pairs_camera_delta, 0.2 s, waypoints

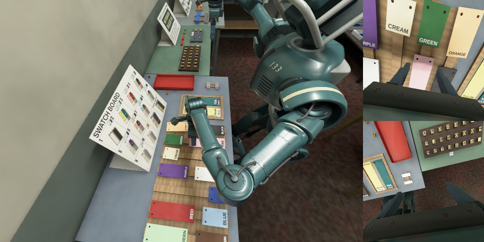R 171 -497 911, 5 61 79, 13 -79 60, 110. L 61 73 771, 6 61 79, 13 -79 60, 66. Base. Camera 1515, -5 -61 -79

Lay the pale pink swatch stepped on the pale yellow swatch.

R: position x=+0 y=+0 z=+0 | L: position x=+1 y=+6 z=+6 rotation rx=-0.3 ry=+0.1 rz=-0.1 | base forward=+0 left=+0 turn_left=+0.0
